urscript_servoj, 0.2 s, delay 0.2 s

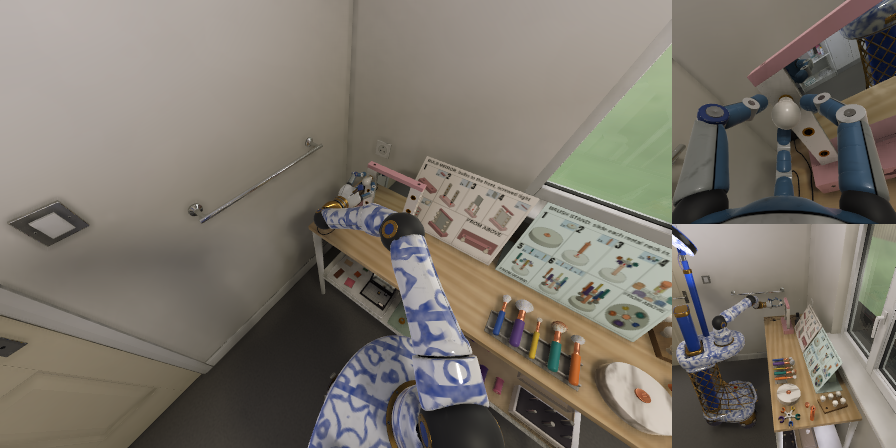R joints -24 75 39 68 39 -88 100, 708 336 233, 96 -29 0, -13 -43 -89, 42, tips 0 -30 147, 25 15 147, -25 14 147. Torso joints 568. Base. Head 22 50. Camera 12 180 808, 60 24 -77, 38 -93 0
servoj([-0.4263, 1.3083, 0.6771, 1.1877, 0.6850, -1.5419, 1.7473])
rq_move(179)
set_thumb([0.000, -0.030, 0.147])
set_index([0.025, 0.015, 0.147])
set_middle([-0.025, 0.014, 0.147])
set_torso([0.568])
set_base([0.000, 0.000, 0.0000])
set_head([0.3847, 0.8710])

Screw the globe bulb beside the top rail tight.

servoj([-0.5131, 1.2468, 0.5016, 1.1878, 0.8373, -1.4603, 0.8648])
rq_move(178)
set_thumb([0.000, -0.029, 0.147])
set_index([0.025, 0.014, 0.147])
set_base([0.000, 0.000, 0.0003])
